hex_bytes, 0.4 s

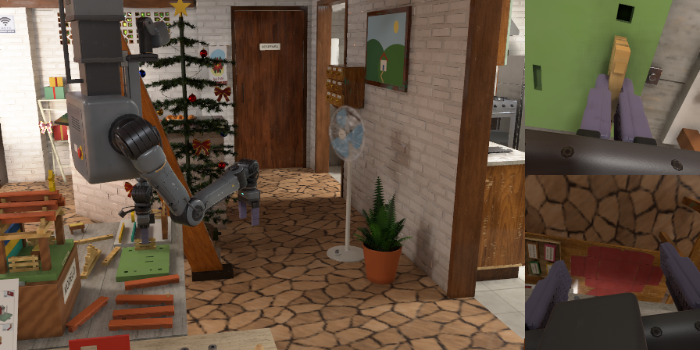R -63 693 2008, 0 100 0, 49 0 -87, 94. L -513 829 2134, 0 100 0, -16 0 99, 11. Base. Camera 1692, 0 25 97, 100 1 0

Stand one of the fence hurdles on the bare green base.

800800800800800800000801800808800800800BF5800800800
